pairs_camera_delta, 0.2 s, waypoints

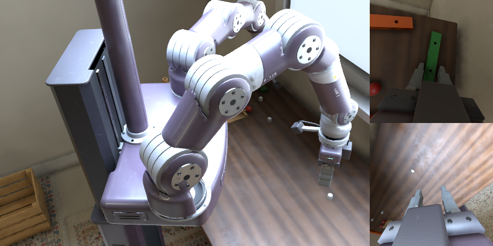R 373 134 1046, 10 75 65, -35 64 -68, 48. L 322 -170 1669, 9 33 94, 93 -35 3, 38. Base. Camera 1743, -10 -75 -65

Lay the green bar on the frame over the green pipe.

R: position x=+0 y=+0 z=+0 | L: position x=+1 y=+5 z=+5 rotation rx=+0.1 ry=+0.1 rz=-0.1 | base forward=+0 left=+0 turn_left=+0.0
